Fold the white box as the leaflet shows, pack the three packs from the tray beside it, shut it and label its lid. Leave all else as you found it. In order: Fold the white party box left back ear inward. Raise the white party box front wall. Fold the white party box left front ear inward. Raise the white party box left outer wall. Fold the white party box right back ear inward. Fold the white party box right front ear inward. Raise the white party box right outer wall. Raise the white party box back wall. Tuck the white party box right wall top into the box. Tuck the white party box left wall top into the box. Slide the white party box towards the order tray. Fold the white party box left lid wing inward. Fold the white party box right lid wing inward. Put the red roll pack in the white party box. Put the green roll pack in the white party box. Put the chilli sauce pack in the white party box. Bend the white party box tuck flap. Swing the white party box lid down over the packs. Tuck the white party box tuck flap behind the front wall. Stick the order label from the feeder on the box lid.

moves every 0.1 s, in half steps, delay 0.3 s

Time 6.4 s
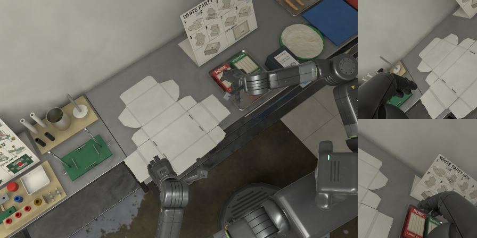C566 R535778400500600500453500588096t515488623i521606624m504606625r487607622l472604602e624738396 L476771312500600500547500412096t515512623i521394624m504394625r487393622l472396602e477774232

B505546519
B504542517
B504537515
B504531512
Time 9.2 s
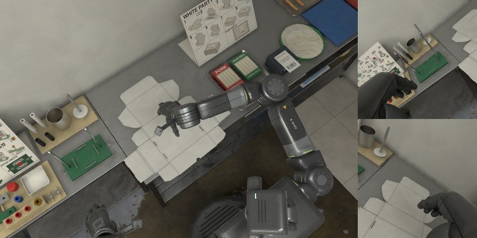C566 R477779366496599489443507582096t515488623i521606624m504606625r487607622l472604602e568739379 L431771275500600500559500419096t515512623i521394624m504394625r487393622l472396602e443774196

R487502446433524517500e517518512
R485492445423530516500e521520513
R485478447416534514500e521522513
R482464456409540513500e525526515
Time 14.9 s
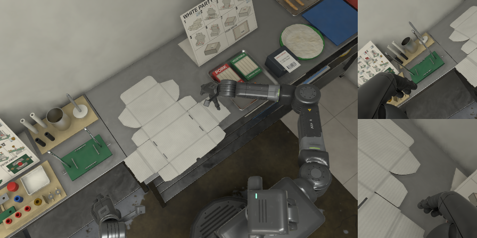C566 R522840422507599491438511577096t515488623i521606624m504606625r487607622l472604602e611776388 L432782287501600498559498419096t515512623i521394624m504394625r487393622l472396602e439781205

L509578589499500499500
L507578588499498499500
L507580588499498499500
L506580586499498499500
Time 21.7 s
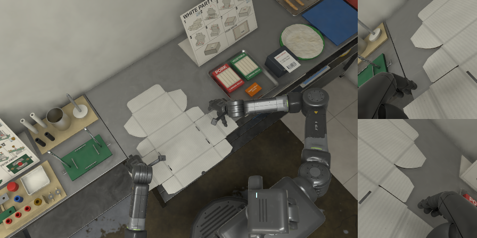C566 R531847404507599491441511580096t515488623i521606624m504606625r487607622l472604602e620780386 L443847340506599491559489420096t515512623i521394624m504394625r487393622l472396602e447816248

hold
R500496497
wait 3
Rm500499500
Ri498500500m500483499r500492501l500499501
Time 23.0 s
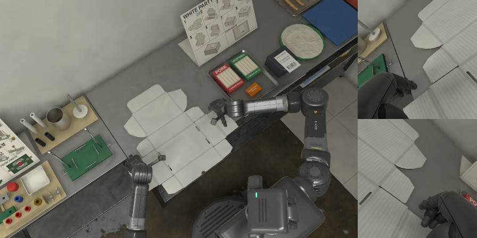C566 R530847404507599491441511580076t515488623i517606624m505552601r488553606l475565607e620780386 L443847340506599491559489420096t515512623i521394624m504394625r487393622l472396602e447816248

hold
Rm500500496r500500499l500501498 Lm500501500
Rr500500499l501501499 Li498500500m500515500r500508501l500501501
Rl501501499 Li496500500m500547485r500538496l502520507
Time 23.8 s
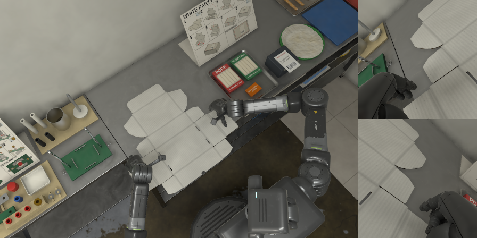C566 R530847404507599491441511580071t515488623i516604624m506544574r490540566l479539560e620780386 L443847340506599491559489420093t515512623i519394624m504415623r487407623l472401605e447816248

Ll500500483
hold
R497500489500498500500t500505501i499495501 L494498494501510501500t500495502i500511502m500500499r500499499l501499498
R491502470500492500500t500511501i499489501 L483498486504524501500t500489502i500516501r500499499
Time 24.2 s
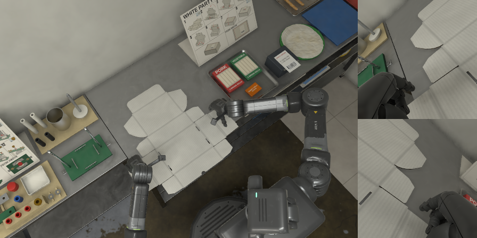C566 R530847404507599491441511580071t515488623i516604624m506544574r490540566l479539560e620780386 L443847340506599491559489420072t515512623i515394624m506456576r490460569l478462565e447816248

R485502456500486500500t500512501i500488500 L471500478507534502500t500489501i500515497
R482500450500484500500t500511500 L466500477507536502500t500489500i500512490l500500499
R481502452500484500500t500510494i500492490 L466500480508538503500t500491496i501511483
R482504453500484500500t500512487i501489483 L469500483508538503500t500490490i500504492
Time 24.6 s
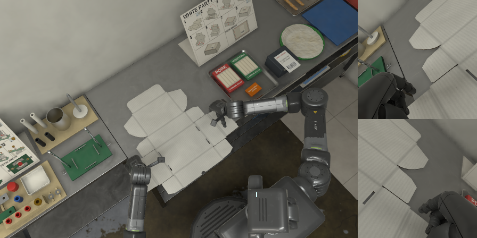C566 R529848401507599491438511578059t515496624i515595626m506544574r490540566l479539560e619781386 L440847339505600492550491414057t515505625i515408625m506456574r490460566l479461560e445814243

R484502455500482500500t501513487i500491490 L469498485507538502500t500488483i500503492
R482502453499482499500t500512497i500491499m500500498r500500498l500500498e482500504 L468498490507538502500t501488493i500505499m500500499r500500499
R481504454499484499500t500501496i500499496m500500501r500500499l500499500e479500504 L466498494508538503500t499502501i500502497m500501500r500501500
R481504454499484499500t498499495m500500501r500500501e479502504 L465502498508538503500t500500497m500500501r500501500
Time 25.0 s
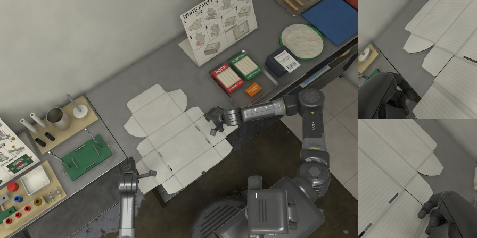C566 R525848391508599492430511570036t516511616i516580613m506544574r490540566l479539560e616782386 L433848335502600497525497403038t516491618i516420611m506456574r490460566l479461560e442809235

R481502457500484500500t499498494r500500501l500500501 L459502506508538500500t499496497i500503499m500500499r500500499l500500499
R479502456500484500500t500499496 L456504518510538499500t500485494i501511497m500500497r500500497l500500498
R481502454500484500500 L450504529510538499500t500500497i500500499m500499500r500499500l500500501
R482504456499484499500 L447508537510538499500i499495500m500500501l500500501
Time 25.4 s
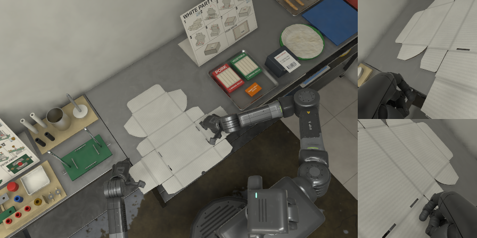C566 R522849383510599493423512563029t516516611i516577609m506544574r490540566l479539560e613783387 L427848335500600501501501400032t516487614i516422608m506457574r490460566l479461560e440807234

R481504457499484499500 L447508543510536499500t500507498m500500502r500500502
R481502460499484501500 L450508543510534499500t500503499r500500501
R482502459499484501500 L460504536508530500500i500499500
R481502457500484500500 L480502520
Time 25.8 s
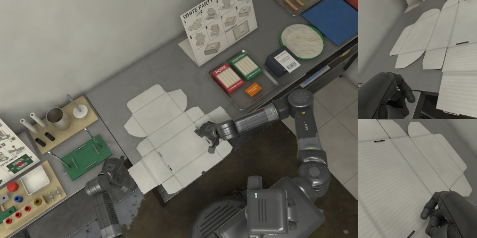C566 R517850374511599494416513553030t516516607i516578608m506544574r490540566l479539560e608784387 L416849340503600508475508404026t516481608i516425607m506456574r490460565l478461559e440806245

R482502462500488500500 L494500503501506501500
R490500476500492500500e482498501
hold
hold
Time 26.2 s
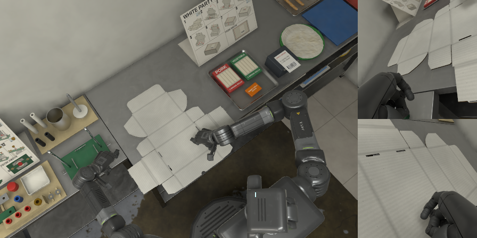C566 R513851366512599494411513543030t516516607i516578608m506544574r490540566l479539560e602786387 L409851348507599513457514411030t516484607i516422608m506457574r490460566l478461560e440803262

L503498500
hold
hold
R503498500
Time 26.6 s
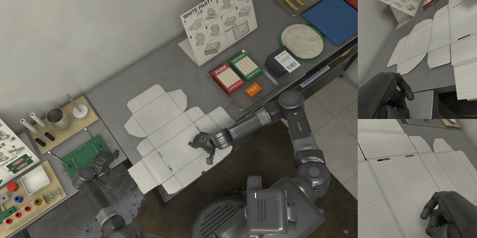C566 R512851363512599495409513540030t516516607i516578608m506544574r490540566l479539560e600786387 L408851347506599513456514411030t516484607i516422608m506457574r490460566l478461560e440803262

R504498501 L503496500
hold
hold
hold
Ri504495503
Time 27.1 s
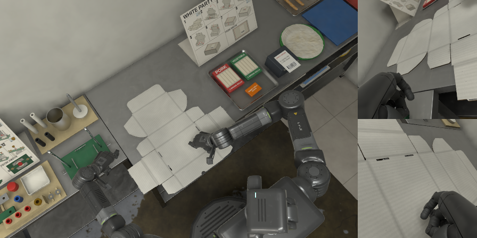C566 R512851363512599495409513540030t516516607i516578608m506544574r490540566l479539560e600786387 L408851348506599512456514411030t516484607i516422608m506457574r490460566l478461560e440803262

hold
Ri504494503
Ri503511502
Ri502512502
Ri502512502
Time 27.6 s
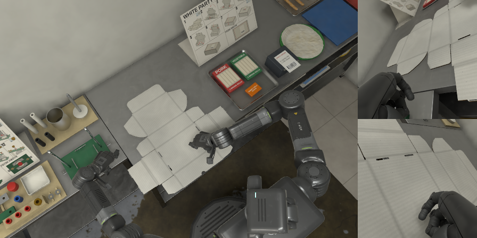C566 R512851363512599495409513540029t516516607i519575610m506544574r490540566l479539560e600786387 L409851348506599512456514411030t516484607i516422608m506457574r490460566l478461560e440803262

Ri501512500
Ri501513500
Ri501513499
Ri501513498
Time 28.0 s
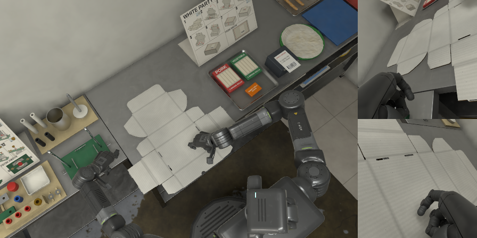C566 R512851363512599495409513540034t516516607i522586613m506544574r490540566l479539560e600786387 L409851348506599513456514411030t516484607i516422608m506457574r490460566l478461560e440803262

Ri501513497
Ri501513497
Ri501511497
Ri501508498 Li504505503
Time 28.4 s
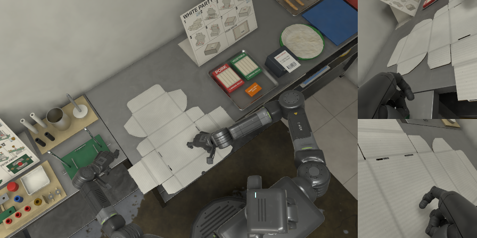C566 R512851363512599495409513540042t516516607i523601612m506544574r490540566l479539560e600786387 L409851348506599512456514411030t516484607i516422608m506457574r490460566l478461560e440803262

Ri500506499
Ri500505499 Li504506503
Ri500505499 Li503488502
Ri500505499 Li503488502
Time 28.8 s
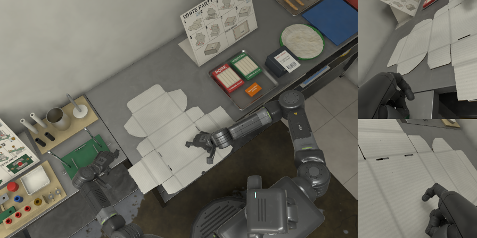C566 R512851363512599495409513540049t516516607i525616609m506544574r490540566l479539560e600786387 L409851348506599512456514411029t516484607i517423608m506457574r490460566l478461560e440803262

Li502488502
Ri500504499 Li501488500
Ri501504499 Li501487500
Ri501504499 Li501487499
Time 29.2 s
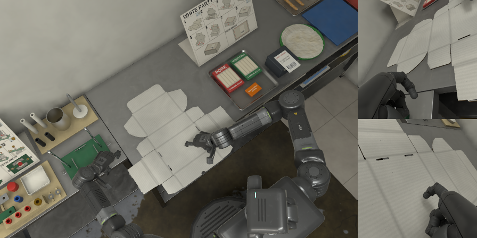C566 R512851363512599495409513540053t516516607i525624607m506544574r490540566l479539560e600786387 L409851348506599512456514411033t516484607i522416613m506457574r490460566l478461560e440803262

Ri501504499 Li501487498
Ri500504498 Li501487497
Ri500504498 Li501487497
Ri500504498 Li501489497
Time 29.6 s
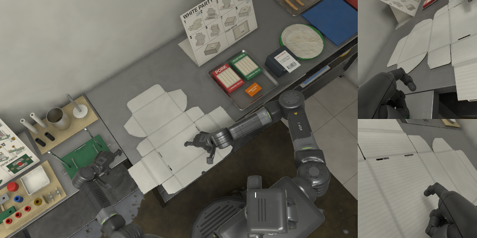C566 R512851363512599495409513540055t516516607i525628606m506544574r490540566l479539560e600786387 L409851348506599512456514411040t516484607i523402613m506457574r490460566l478461560e440803262

R503502500i500504498 Li500492498
R501526504500500503500i500503498 L503500500i500494499
R501550507503500506500i500504498 L504504504i500495499
R503554506i500503498 L506506506i500495499
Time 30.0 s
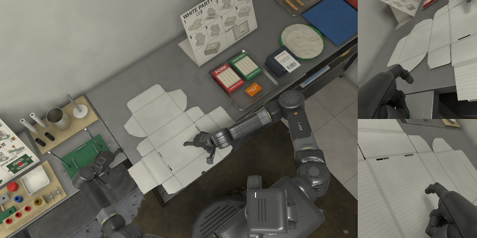C566 R512851363512599495409513540058t516516607i526634604m506544574r490540566l479539560e600786387 L409851348506599512456514411048t516484607i525386609m506457574r490460566l478461560e440803262

R504540501i500503498 L506504506i500495499
R506526500506500506500i501504496 L504502504i500496499
R509520497511502509500 L503504506i501496499
R509518497518502510500i502502499 L503504506i501496499
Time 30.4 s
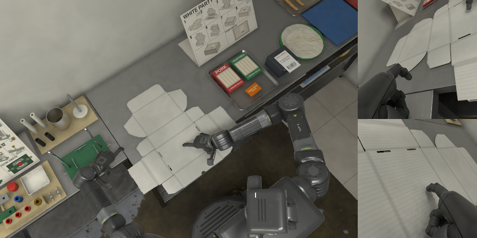C566 R512859364510599496409511540060t516516607i526639601m506544574r490540566l479539560e601791386 L409852348506599512457514411051t516484607i525379608m506457574r490460566l478461560e441803263

R506518500521500513500i502499501 L503506506i501496499
R506518500524500516500i502498503e513528487 L503506506i500496499
R504516501525500517500 L503506506i500496498
R504516501527502516500i502497504 L501506507i500496498
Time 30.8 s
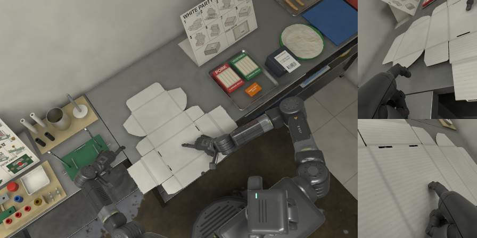C566 R512863364502600506409500541062t515517607i527644596m506544574r490540566l479539560e604796383 L409853350506599513456514411055t516484607i526372606m506457574r490460566l478461560e442803265

R503516503525502515500 L507504510i500496498
R503514503518500510500 L525504526i500496498
R503512503511500506500 L546506547500502500500i500496498
L566508565501502499500i500496497
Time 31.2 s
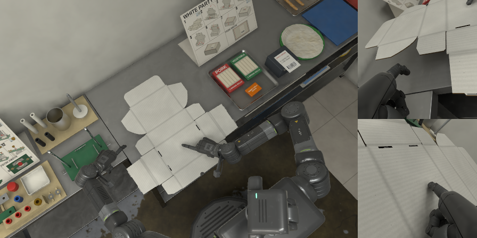C566 R512864365489597524410480540062t516517607i528644597m506544574r490540566l479539560e607803380 L410855351506599513456514411057t516484607i526367604m506457574r490460566l478461560e442803267

R503508503501500499500 L575506572503504500500i501496497
R503508503 L573504563i501496497
L561500552501502499500i501497497e515504524
R503508503490500490500 L546498536501502499500i500497498
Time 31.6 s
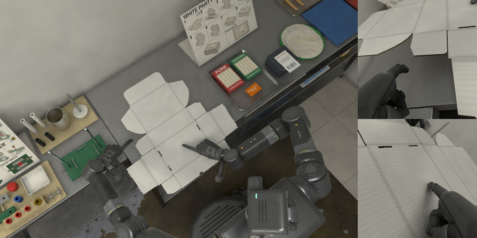C566 R511865365484594531412473538062t515517607i527644597m506544574r490540566l479539560e608805379 L418856359507599513456515412060t516484607i526362602m506457574r490460566l478461560e445805271

R504508501482500484500 L532498525
R504506501476502478500e481468518 L521498510500502500500i500499498
R506508500474502473500i500499500 L513498502i500496495
R506506500471502470500i500499500 L507498496501502499500i501496495
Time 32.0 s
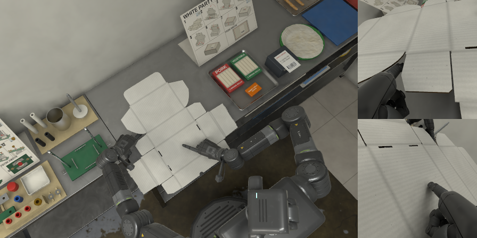C566 R511865365485595529411474538062t515517607i527644596m506544574r490540566l479539560e608804379 L430857370507599514454515413062t516484607i527357598m506457574r490460566l478461560e448807276

R506506500469500468500 L507498493
R506504500471500467500i502490512 L510496493503502500500i503496495
R507504499472502466500i504492511 L510496493503502500500i504497495
R507506496474502467500i505492510 Li505497495
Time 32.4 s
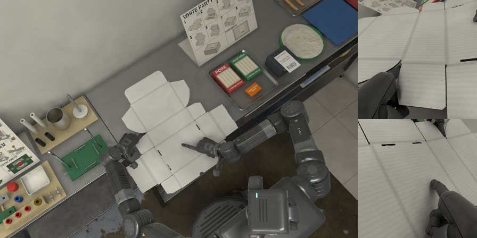C566 R513864364497599513409492541065t515516607i526649589m506544574r490540566l479539560e605798382 L434858371508599513453515413063t516484607i526355596m506457574r490460566l478461560e449807276

R510508496478500469500i507493510 L504496499503502500500i505497495
R510510496483500469500i508492511 Li503496495
R510510493488500470500i509492510 Li500496494
R509512492i508491513 Li497496494
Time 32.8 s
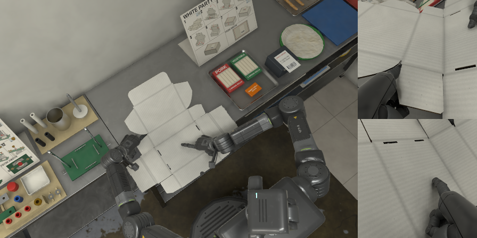C566 R514863364511599496410512541067t515516607i526651585m506544574r490540566l479539560e602793385 L435858369508599514453516413063t516484607i528355596m506457574r490460566l478461560e449809274

Ri508491513e472492502 Li494496494
Ri507491513 Li493498497
R506516492495496483500i506492513 Li494501500
Ri504492513 Li498503503
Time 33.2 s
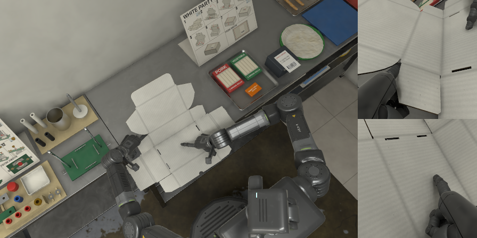C566 R515862364520598490411522541068t515516607i529654580m506544574r490540566l479539560e599790386 L435858369508599514452516414064t516484607i529354594m506457574r490460566l478461560e449809274

Ri502492513 Li503504505
Ri501492513 L500494500i509503504
R504514493496498484500i500492513 L496488507500508500500i511501501
R499512493495502486500i500492513 L488478517496522501500i511498497
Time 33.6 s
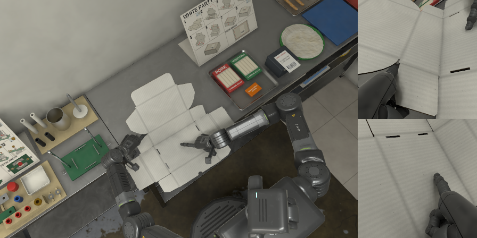C566 R515862364520597490412522541069t515516607i530656576m506544574r490540566l479539560e599789386 L435858370508599515452516414062t516484607i521357596m506457574r490460566l478461560e449809274

R496512493495504486500 L488476517493534504500i508494492
R496514496495506486500i502493512 L494482503490536510500i501490488
Ri505494511 L500488489490536510500i493490488
Ri507495509 L503488480493536507500i490493490
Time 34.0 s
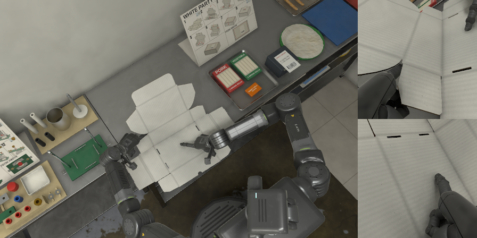C566 R514862363520597490412523542069t515516607i527656576m506544574r490540566l479539560e598790386 L434857371508599513447515417060t516484607i532361601m506457574r490460566l478461560e449806279

Ri508496508 L507486476496536504500i489496494
Ri508496508 L512486475499534501500i492497494
Ri506496508 L517488472500530500500i500496494
Ri503493513 L524490471500524500500i511497496
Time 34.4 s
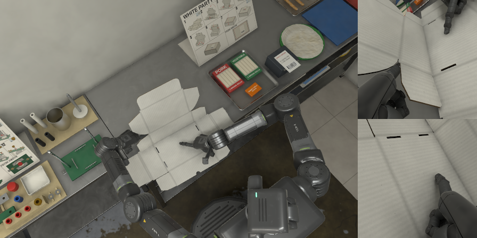C566 R513862363520597489413523545069t515516607i528656576m506544574r490540566l479539560e597790386 L433854370504600505427507432065t516484607i526352591m506457574r490460566l478461560e452796291

Ri501493514 L529492466497518503500i511497495
R501510496i497493513 L530494465496512507500i511498497
Ri491493513 L519496473494506508500i511500500
Ri488493513 L499492496494498508500i511501500
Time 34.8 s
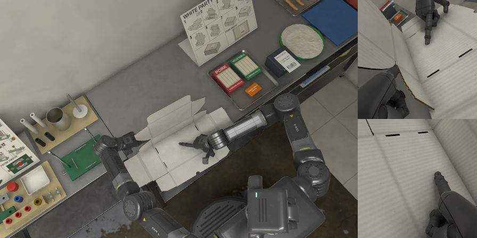C566 R513862363520597488414523545069t515516607i532656575m506544574r490540566l479539560e597790386 L436852365504600503415505448065t516484607i520351589m506457574r490460566l478461560e451795290

Ri488493512 L477488517493490510500i510504504
Ri488492512 L463492528490480513500i505508510
Ri490492513 L457502525490476515500i499510512
R508512503496504487500i494492513 L453512509490474515500i492509511
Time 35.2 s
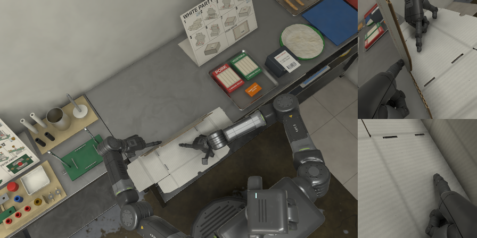C566 R512862362521597488413524543069t515516607i528655578m506544574r490540566l479539560e596790386 L438850362498600499413498450066t516484607i531351588m506457574r490460566l478461560e449797286

Ri498492513 L453518489490478515500i488509510
Ri502492513 L454518475490482513500i494500500
Ri506492513 L455514468491488511500i499495495
Ri508491513 L453514460493492510500i505492491
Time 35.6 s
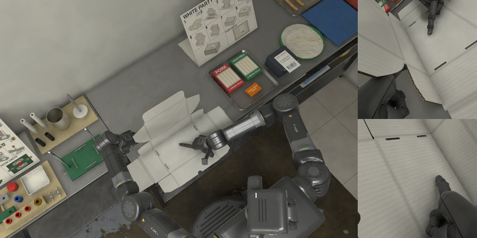C566 R512862362522597489413524542069t515516607i524655578m506544574r490540566l479539560e595790386 L430850365491599492422488438061t516484607i531360600m506457574r490460566l478461560e450793291

Ri508491513 L464510466494496508500i507491489
L482504481i508493490
Ri503493511 Li507495493
Ri499495510 L501498499i502501501
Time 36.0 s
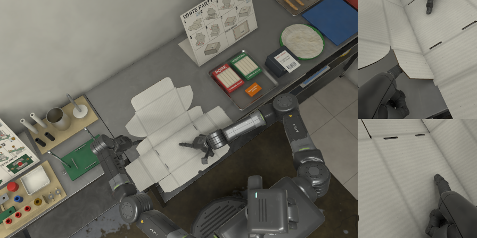C566 R512862363521597489413524543069t515516607i529655578m506544574r490540566l479539560e596790386 L420854359485598484430478432062t516484607i525357598m506457574r490460566l478461560e448793288

Ri495496508 Li496505507
Ri492497508 Li491504506
Ri490495509 Li489498498
Ri491494512 L500500500i491496494
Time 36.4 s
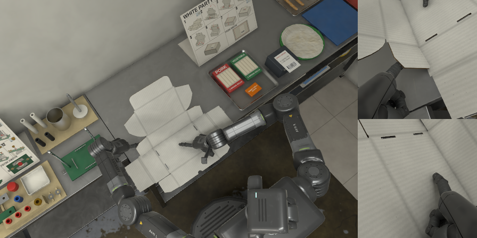C566 R513862363521597488414525545069t515516607i532655577m506544574r490540566l479539560e596790386 L418855357483597483431476432065t516484607i533351589m506457574r490460566l478461560e447793287

Ri493493513 Li496496494
Ri496493513 Li504496495
Ri499493514 Li511496495
Ri503492514 Li511497495
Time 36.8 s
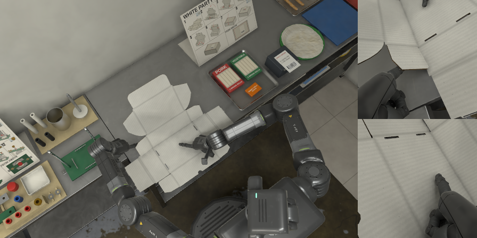C566 R513862362522597488413525543069t515516607i526656576m506544574r490540566l479539560e595790386 L417855356483597483431476432063t516484607i520355595m506457574r490460566l478461560e448793287

Ri505492514 Li511497495
Ri506492514 Li510498494
Ri505492513 Li507497494
Li500497496
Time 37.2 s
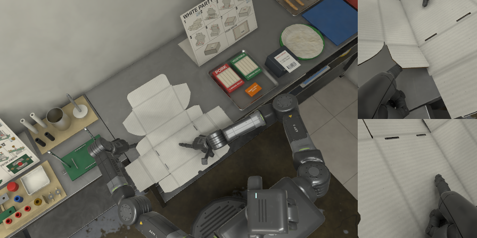C566 R512862363522597489413525543069t515516607i527656577m506544575r490540566l479539560e595790386 L417855357483597483431476432065t516484607i528352591m506457574r490460566l478461560e448793287

Ri501492513 Li491497497
Ri498492513 Li489501502
Ri495493513 L503492492500498500500i488507509
Ri493493513 L509478472499496501500i490509511e473512443
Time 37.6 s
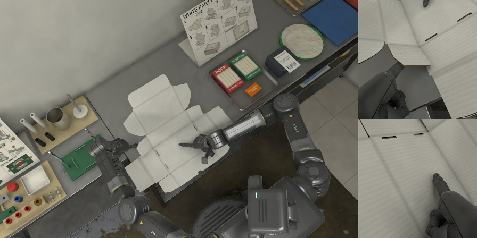C566 R513862363521597488414524544069t515516607i531655578m506544574r490540566l479539560e596790386 L418855357483597483431476432066t516484607i535350587m506457574r490460566l478461560e448793288

Ri492492513 L519466454497494503500i495510511
Ri492493513 L536462451499492501500i504508509
Ri494492513 L554466458500492500500i510505507
Ri497492513 L570472474500492500500i510502503
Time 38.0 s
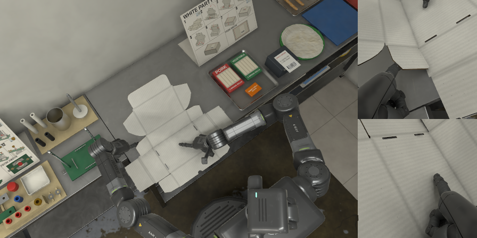C566 R512862363521597488413524544069t515516607i529655578m506544575r490540566l479539560e596790386 L418853355483597482432475431063t516484607i520355595m506457574r490460566l478461560e445794283

Ri500492513 L578480488500492500500i511496496
Ri503492513 L579486510496488501500i511493491
Ri505492513 L575490525491484506500
Ri507492513 L564502541493488504500i502495493
